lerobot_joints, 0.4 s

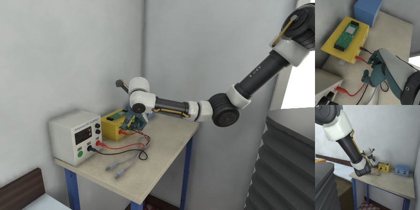R joints 22 22 81 -4 -99 134, 482 -477 69, 48 1 -88, -62 -70 -35, 11, tips 18 29 106, 18 65 108, 7 43 74, -10 40 66, -21 39 59. Torso joints 378. Camera 545 250 442, -24 -91 -33, -97 24 4
{"j1.pos": 21.6, "j2.pos": 22.1, "j3.pos": 80.7, "j4.pos": -3.8, "j5.pos": -98.5, "j6.pos": 133.7, "grip.pos": 11, "thumb_x.pos": 18.0, "thumb_y.pos": 28.6, "thumb_z.pos": 106.3, "index_x.pos": 17.6, "index_y.pos": 64.9, "index_z.pos": 108.0, "middle_x.pos": 6.6, "middle_y.pos": 43.4, "middle_z.pos": 74.1, "ring_x.pos": -9.6, "ring_y.pos": 40.4, "ring_z.pos": 65.7, "little_x.pos": -21.5, "little_y.pos": 39.0, "little_z.pos": 59.2, "t1.pos": 377.9}

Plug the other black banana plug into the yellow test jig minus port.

{"j1.pos": 32.9, "j2.pos": 14.2, "j3.pos": 66.0, "j4.pos": -6.8, "j5.pos": -95.5, "j6.pos": 136.6, "grip.pos": 11, "thumb_x.pos": 18.1, "thumb_y.pos": 28.1, "thumb_z.pos": 106.5, "index_x.pos": 17.5, "index_y.pos": 64.6, "index_z.pos": 108.0, "middle_x.pos": 6.6, "middle_y.pos": 43.5, "middle_z.pos": 74.3, "ring_x.pos": -9.7, "ring_y.pos": 40.6, "ring_z.pos": 65.8, "little_x.pos": -21.1, "little_y.pos": 39.8, "little_z.pos": 58.7, "t1.pos": 377.9}
